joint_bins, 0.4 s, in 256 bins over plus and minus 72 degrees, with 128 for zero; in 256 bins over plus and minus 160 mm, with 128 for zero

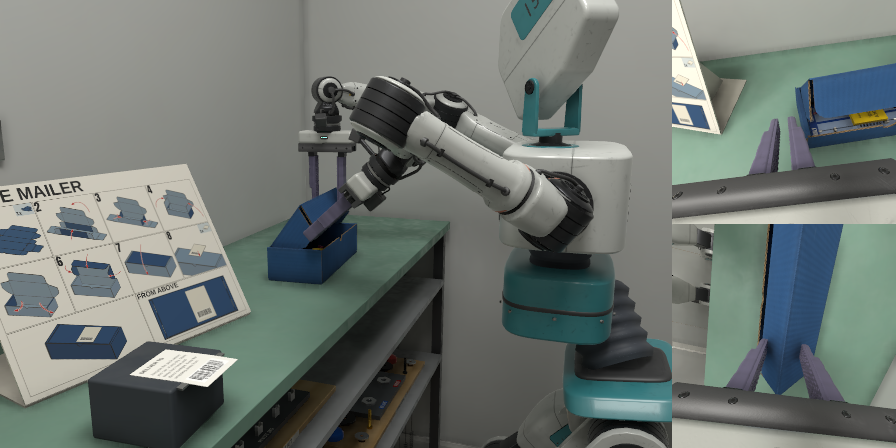R joints 118 13 -107 52 -62 99 -57, 569 -126 1001, 0 0 -100, 100 7 0, 51. L joints 127 33 -109 127 -112 79 100, 504 117 980, 74 5 -67, 6 -100 -2, 14. Torso joints 242. Base. Camera 20 1237 1249, 35 -91 -20, -93 -36 -1

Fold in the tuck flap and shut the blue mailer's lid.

138 153 125 187 109 94 158 94 140 166 119 143 131 123 73 108 128 128 128 128
